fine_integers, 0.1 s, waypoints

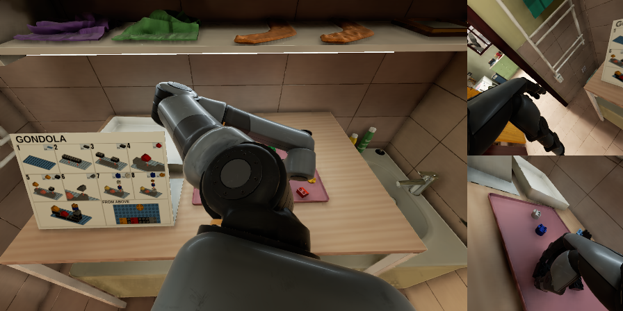R 86 -507 24, 0 0 -100, 79 -61 0, 29, tips 17 21 124, 25 66 125, 6 67 125, -13 41 66. L 552 86 348, 0 0 -100, -100 0 0, 96, tips 17 13 122, 29 -106 123, 6 -107 125, -18 -107 121. Base. Head -75 45. Camera 72 -79 595, 19 -69 -70, -96 -27 0
8627,-50697,2410,28195,13828,-15,2887,1663,2124,12393,2521,6573,12496,560,6748,12494,-1316,4071,6618,55173,8650,34845,22210,-22209,-8,9600,1693,1265,12196,2906,-10598,12349,560,-10691,12459,-1799,-10700,12100,0,0,0,-13019,7791

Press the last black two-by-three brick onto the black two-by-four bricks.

8605,-50693,2481,28200,13827,-14,1387,1722,2750,12229,2529,6259,12401,560,6673,12462,-1324,4070,6628,55163,8669,34850,22210,-22210,-4,9600,1693,1265,12196,2906,-10598,12349,560,-10691,12459,-1799,-10700,12100,4,0,3,-12967,7791
